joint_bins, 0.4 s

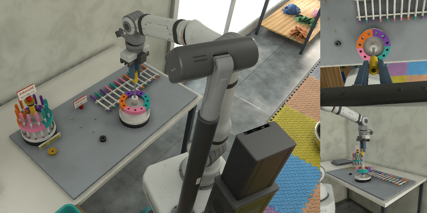R joints -21 -3 110 0 74 -4, 416 134 261, -1 0 -100, 42 -91 0, 19. Torso joints 341. Base. Camera -464 499 1033, 62 -35 -70, -43 -90 6

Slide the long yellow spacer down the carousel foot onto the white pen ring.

128 132 144 128 107 128 37 128 128 128 128
